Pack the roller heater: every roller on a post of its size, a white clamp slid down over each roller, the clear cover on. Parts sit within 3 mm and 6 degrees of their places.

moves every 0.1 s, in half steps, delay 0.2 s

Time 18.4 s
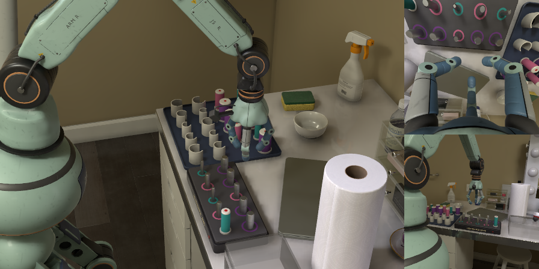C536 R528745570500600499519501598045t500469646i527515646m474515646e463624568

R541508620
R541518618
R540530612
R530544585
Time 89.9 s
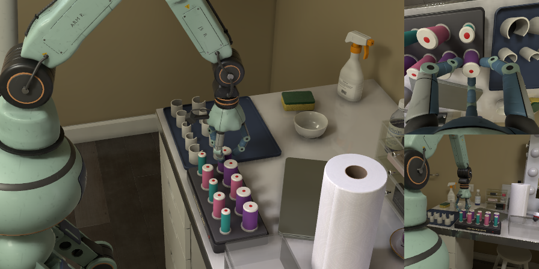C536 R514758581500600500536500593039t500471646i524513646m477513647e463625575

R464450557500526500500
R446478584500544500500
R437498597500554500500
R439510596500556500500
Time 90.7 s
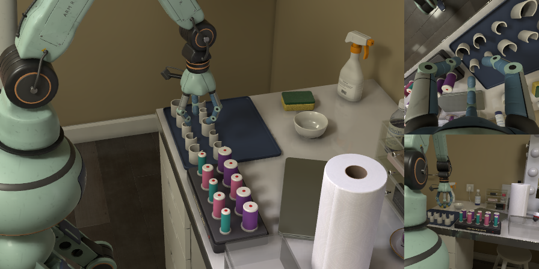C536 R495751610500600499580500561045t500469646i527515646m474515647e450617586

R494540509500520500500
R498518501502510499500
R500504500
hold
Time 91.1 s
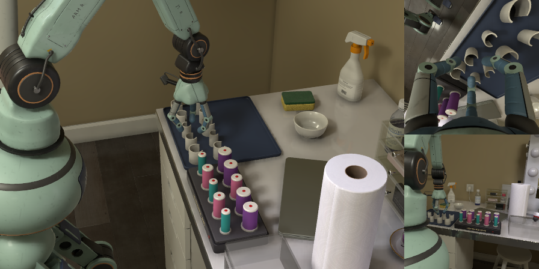C536 R491761615500600499591500542045t500469646i527515646m474515647e455623593

hold
hold
hold
R500516500500502500500
R500532500
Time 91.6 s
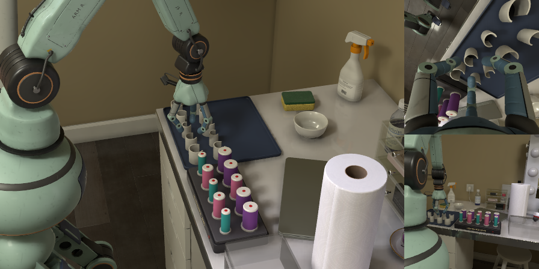C536 R491762615500600500591500541045t500469646i527515646m474515647e456623593

R500546500498502501500
R500548500t500504500i496498500m504498500
R501536502
R500520500t500504500i496498500m504498500
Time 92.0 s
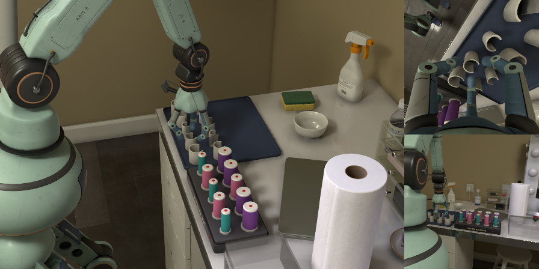C536 R491769615500600500592501540045t500469646i527515646m474515647e459627595

R499508498t500504500i496498500m504498500
Rt500504500i496498500m504498500
R500500500t500504500i496498500m504498500
Rt500504500i496498500m504497500
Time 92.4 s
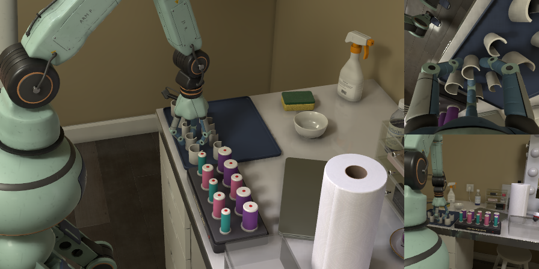C536 R491773615500600500592500540034t500475646i522512646m479512647e463631597

Rt500502499i497498498m503498498
Rt500506497i492495496m509495496
R500498500t500510495i487493493m513493493
R500482500i487493494m513493494
R501462497
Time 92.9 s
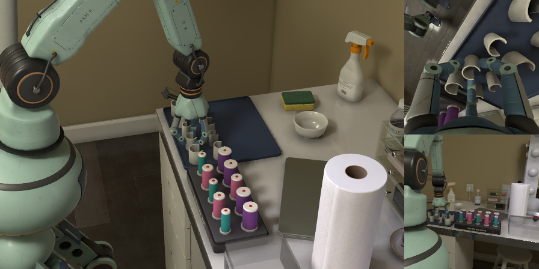C536 R491773615500600500592500540030t500477646i520511646m480511646e462631597

R504430484500502500500
R510406466
R515406437500502500500
R518424410500502500500
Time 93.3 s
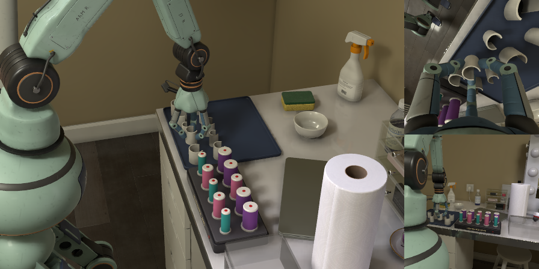C536 R492765614500600500592500539028t500478646i519511646m481511646e458625593

R525444391500504500500
R527462383
R527476376498502501500
R529486375498502501500
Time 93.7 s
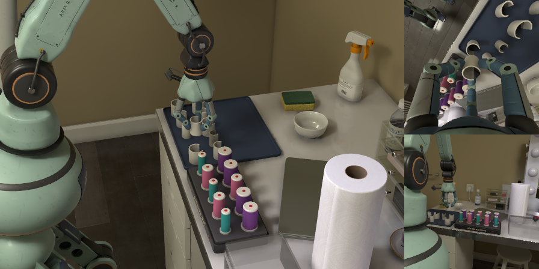C536 R496747596501600501593499537028t500478646i519511646m481511646e448614580

R528494373498504501500
R530500372
R530502372
R529502375497502499500
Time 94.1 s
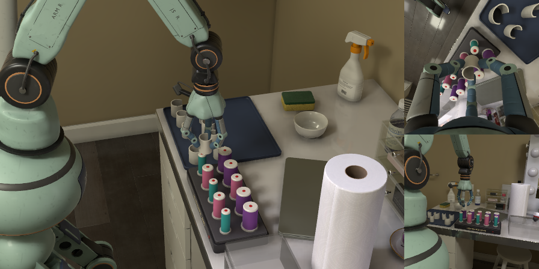C536 R502743569500600501594500535028t500478646i519511646m481511646e448613570

R523506395497504499500
R520508418
R511508453
R504508484
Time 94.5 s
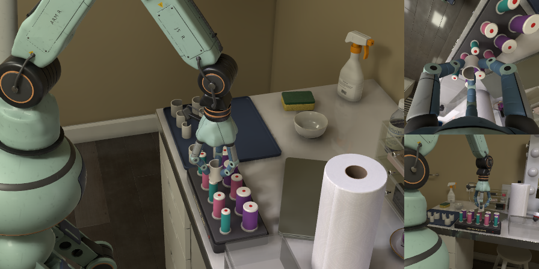C536 R508744543500600501594500534028t500478646i519511646m481511646e452616559

hold
hold
hold
hold
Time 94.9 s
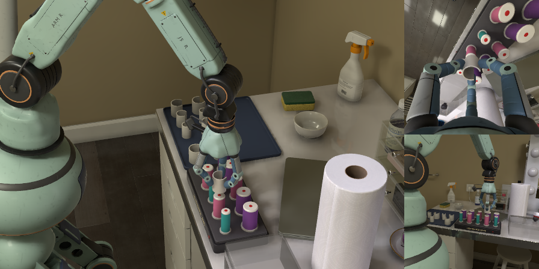C536 R509745537500600500594500533028t500478646i519511646m481511646e454618557

hold
R499506498
R501514497
R501522497
R500530500500502500500
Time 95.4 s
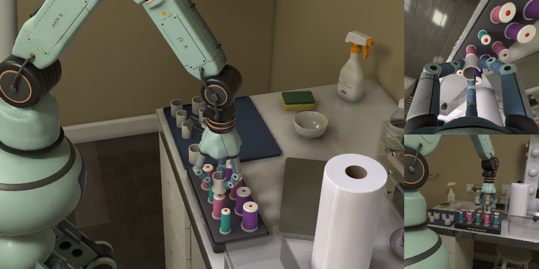C536 R509746537500600500594500533028t500478646i519511646m481511646e454618557

R498542501
R500548500
R500546500
R500540500
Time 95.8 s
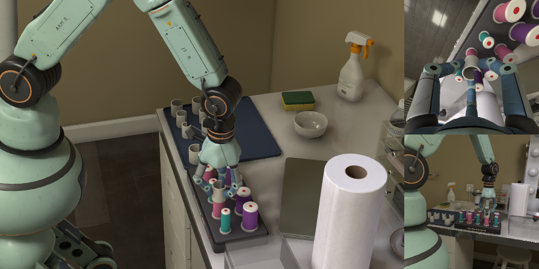C536 R509754537500600500595500533028t500478646i519511646m481511646e458621555

R500534500
R500530500i488492495m513492494
R500520500
R500510500
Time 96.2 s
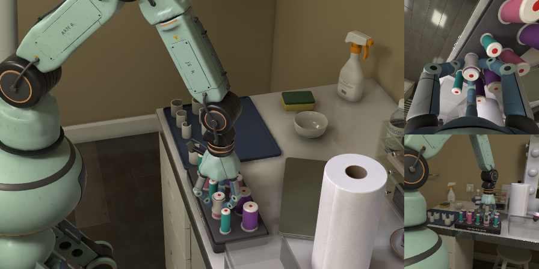C536 R509762537500600500595500533028t500478646i519511646m481511646e464626554

hold
hold
Rt500507498i491495496m510494496
R500498500t500502499i497498499m503498499
R500496500t500499500i501501500m499501500
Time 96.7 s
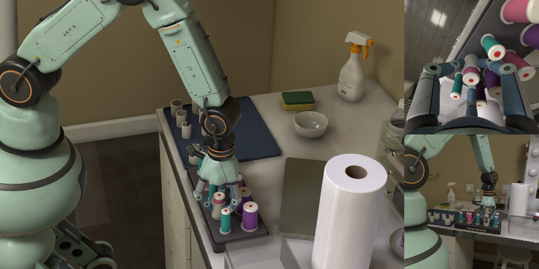C536 R509764537500600500595500533028t500477646i519511646m481511646e465628553

R499492498t500497500i503502500m497502500
R499480498t500495500i504502500m496503500
R499464503t500494500i505503500m494503500
R499440510t500497500
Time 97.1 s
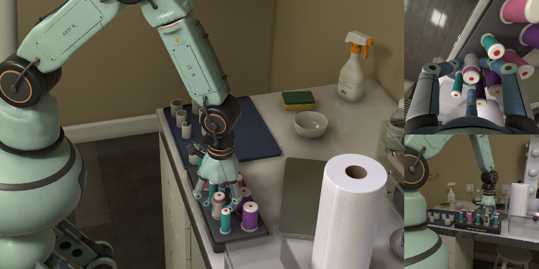C536 R509763536500600500595500533033t500475646i522512646m479512646e465627553

R499424526i499500500m501500500
R499442564t500505499i493497498m507496498
R499470602501502502500t500503500i498499500m502499500
R498488620t500503500i496498499m504498499
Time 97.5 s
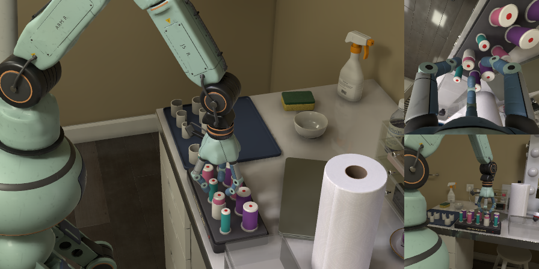C536 R509749541501600499595500532041t500471646i524514646m476514646e458620557

R498494620500502500500t500499501i502501501m498501501
R497496619
R499498618502502499500
R499500622
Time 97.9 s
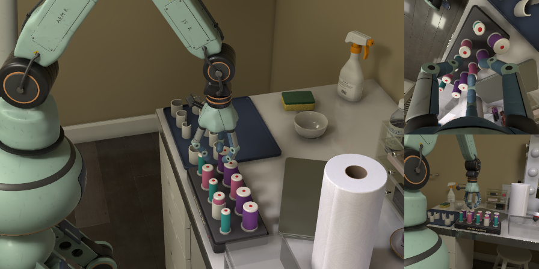C536 R508747566500600499595501531035t500473646i521512646m479512646e454617568

R498502620503502501500
R497508619503504501500
R498516616
R499532613500502500500
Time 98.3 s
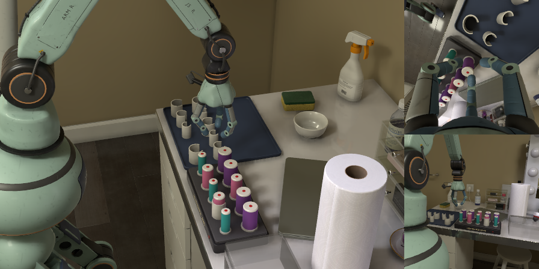C536 R508747593500600499596500529037t500473647i523513646m477513647e453617578

R499546602502502499500
R500558573503502501500
R501558539
R500540516
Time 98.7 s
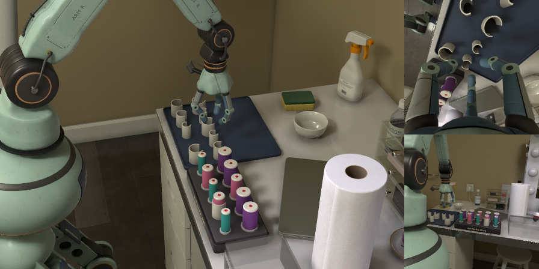C536 R507754616500600499596500528037t500473647i523513646m477513647e457623590

R499518503
hold
hold
hold
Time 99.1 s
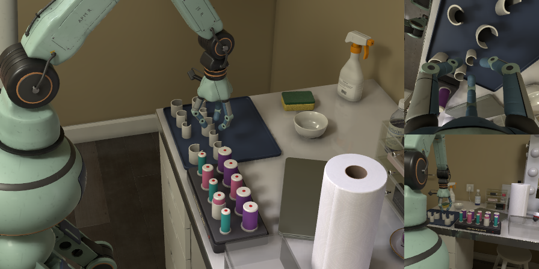C536 R507762619500600500596500527037t500473647i523513646m477513647e462629595

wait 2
R502516499
R503532501
R503546501
R502548499t500505500i496498500m504498500
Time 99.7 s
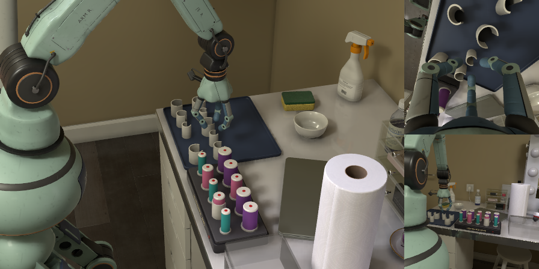C536 R507763619500600500596500527037t500473647i523513646m477513647e463630595

R499536498
R500520500t500505500i496498500m504498500
R500508500t500505500i496497500m504497500
Rt500505500i496497500m504497500
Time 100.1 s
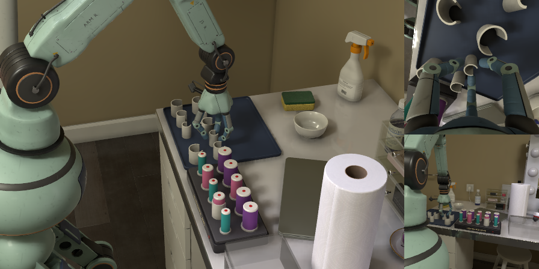C536 R508772619499600500596501527031t500476647i520512647m480512647e467636597

Rt500505500i496497500m504497500
Rt500501499i498499499m502499499
Rt500505497i493496496m507496496
Rt500509495i488493493m512494493
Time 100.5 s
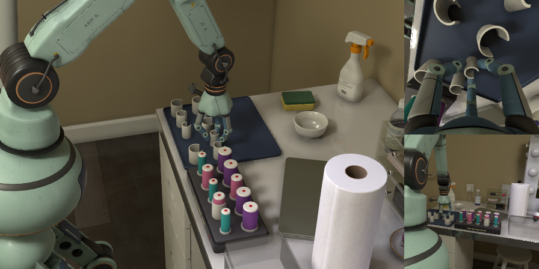C536 R508773619500600500596500527024t500480647i518510647m483510647e468636597

R500498500t500512495i486492493m514492493
R500482500
R500458500
R499424494
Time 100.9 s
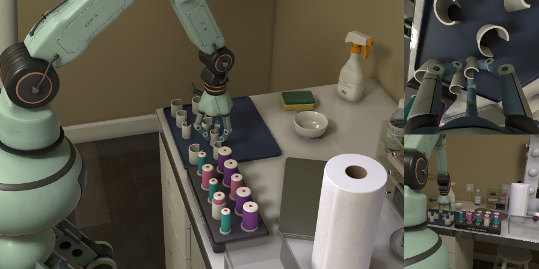C536 R508772619500600500596500527022t500481646i516510646m484509646e468636597

R500398481
R503404444500502500500
R506428405
R506450379
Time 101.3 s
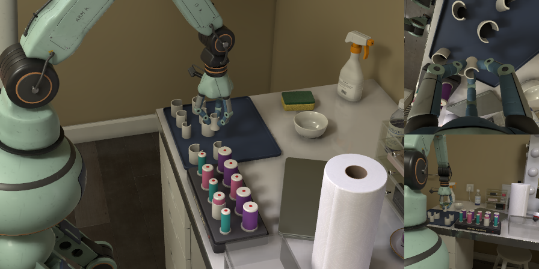C536 R508755616500600501596500527021t500482646i516510646m484509646e460626592

R506468372
R507480369
R507488369498502501500
R506494368
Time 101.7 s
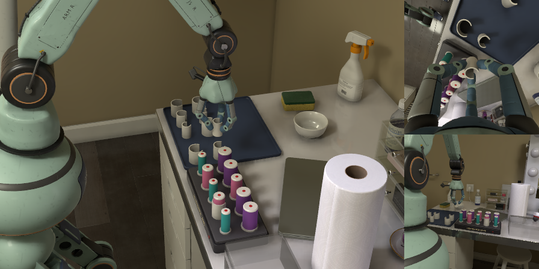C536 R509745590500600501596500527021t500482646i516510646m484509646e453617579

R507498365
R507500365
R508500367497502499500
R508502367
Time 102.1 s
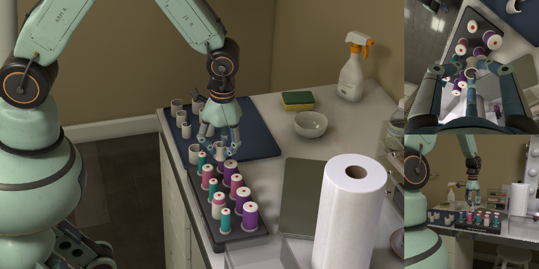C536 R511743561500600501597500526021t500482646i516510646m484509646e453616568

R508502371i488491493m513493493
R505506389
R505508415
R503508451
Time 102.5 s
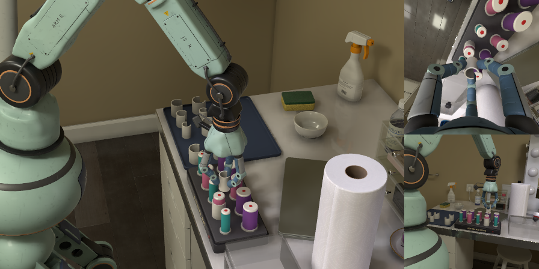C536 R512743533500600501597500525021t500482646i517510646m484509646e455618556

R501506483500502500500
R501504497
hold
hold
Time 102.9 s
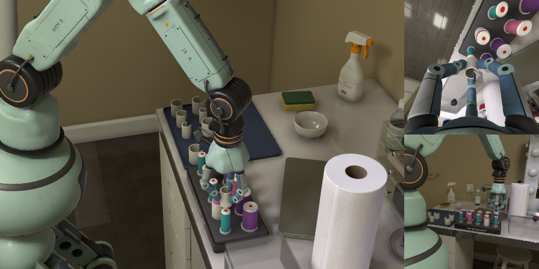C536 R513745524500600501597500524021t500481646i517509646m484509646e457621550

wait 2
R499508498
R499514498
R499522498
R500530500
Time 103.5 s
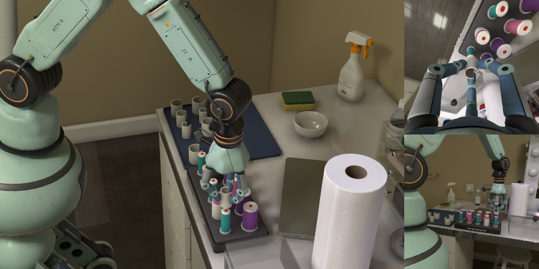C536 R513746524500600500597500524021t500481646i517509646m484509646e457621550

R500540500
R500546500
R500546500
R500542500
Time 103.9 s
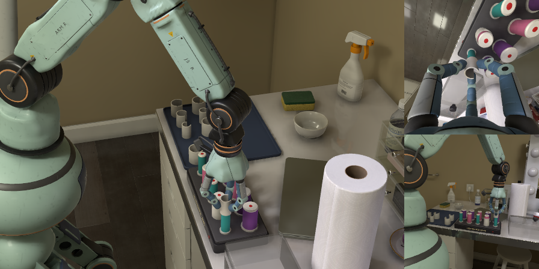C536 R513752523500600500597500524021t500481646i517509646m484509646e461624548

R500534500
R500528500
R500520500
R500512500i487492493m512492494
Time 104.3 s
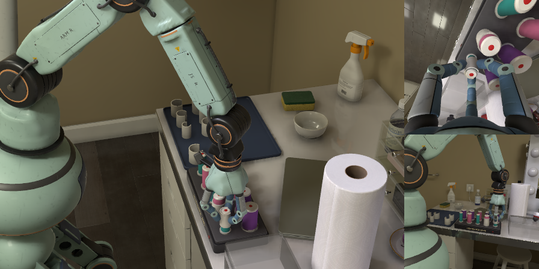C536 R513761523500600500597500524021t500481646i517509646m484509646e465630547

hold
hold
hold
R500498500t500505498i493496497m506496497
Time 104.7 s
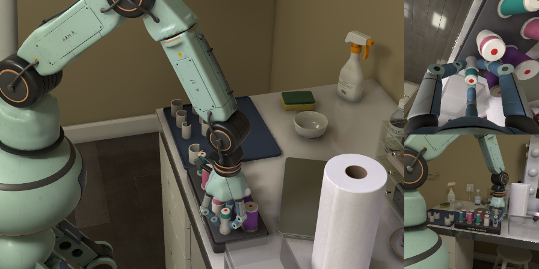C536 R513764523500600500597500524021t500481646i517509646m484509646e467631546

R500496500t500499500i500499500m501500500
R500496500t500498500i502501500m498501500
R500492500t500500499i501500500m500501500
R500482500t500498500i502501500m498501500
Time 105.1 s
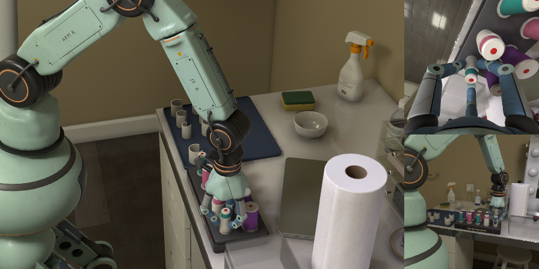C536 R513764523500600500597500524024t500480647i517510646m483509646e467631546

R498466501t500496500i503502500m496502500
R499438505t500486500i512507500m488507500
R497418518t500488500i510506500m490506500
R488434557498498501500t500492500
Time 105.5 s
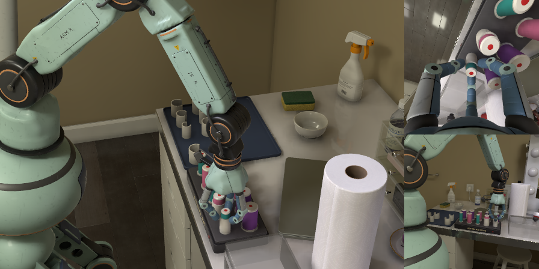C536 R513758524500600500597500524030t500476646i520511646m480511646e464628547

R480464594498496501500m497502500
R475484613
R475492616500498500500
R473494617503496501500
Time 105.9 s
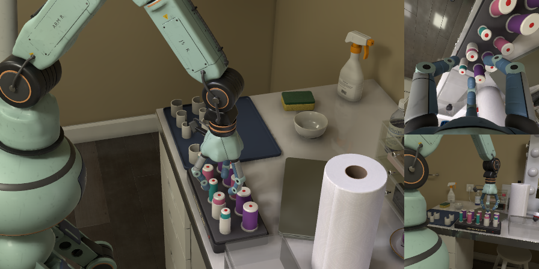C536 R509746538500600499597500526051t500466647i529517647m471517647e455619556

R473496617503496501500
R473500617
R473504617501498502500
R475510616501496502500
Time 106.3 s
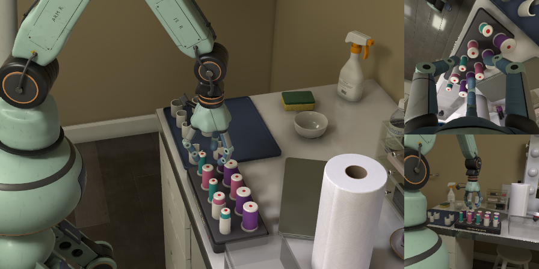C536 R503745564500600499596500528052t500466647i529517647m471517647e450614567

R476518615502496499500
R477536608502496499500
R480554594
R487564564503498501500
